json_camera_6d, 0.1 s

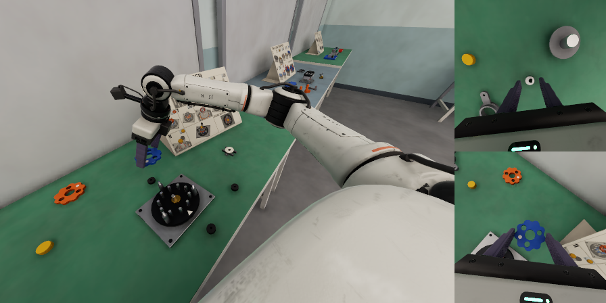R -267 8 511, -44 63 64, 11 -67 73, 84. L -439 349 249, 0 74 67, 68 50 -55, 49. Base. Camera 465, 0 -74 -67
{"right": {"position": [-0.267, 0.008, 0.511], "rotation": [-0.893, -0.389, -0.226, 0.108, -0.672, 0.732], "gripper": 0.084}, "left": {"position": [-0.439, 0.349, 0.249], "rotation": [0.738, -0.458, 0.496, 0.675, 0.496, -0.546], "gripper": 0.049}, "base": [0.000, 0.000, 0.000]}

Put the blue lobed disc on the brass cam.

{"right": {"position": [-0.232, 0.031, 0.478], "rotation": [-0.894, -0.245, -0.375, -0.127, -0.665, 0.736], "gripper": 0.074}, "left": {"position": [-0.439, 0.349, 0.249], "rotation": [0.738, -0.457, 0.497, 0.675, 0.496, -0.546], "gripper": 0.049}, "base": [0.000, 0.000, 0.000]}
